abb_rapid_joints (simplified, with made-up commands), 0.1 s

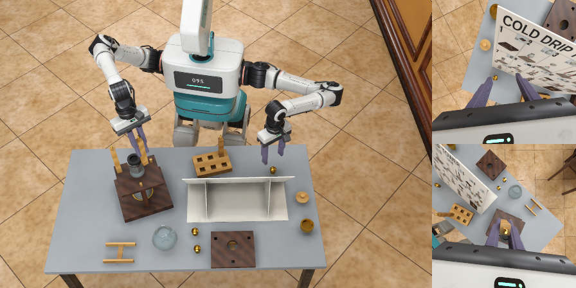R joints 140 19 -125 68 -40 82 -11, 543 -112 372, 17 20 -96, 74 -68 -1, 19. L joints 110 76 -87 120 -78 106 91, 361 351 218, 4 4 -100, 70 -71 0, 67. Torso joints 249. Base. Camera 1436 384 1655, -60 -15 -79, -21 98 -2
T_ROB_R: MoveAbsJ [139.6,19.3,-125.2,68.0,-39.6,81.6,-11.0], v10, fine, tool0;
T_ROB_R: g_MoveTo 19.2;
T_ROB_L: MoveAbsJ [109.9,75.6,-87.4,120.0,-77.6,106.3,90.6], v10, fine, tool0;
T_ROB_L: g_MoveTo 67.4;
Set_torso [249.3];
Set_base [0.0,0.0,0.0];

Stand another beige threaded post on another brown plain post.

T_ROB_R: MoveAbsJ [136.9,20.2,-124.8,67.3,-43.4,80.0,-6.6], v200, fine, tool0;
T_ROB_R: g_MoveTo 0.2;
Set_base [0.0,0.1,0.0];
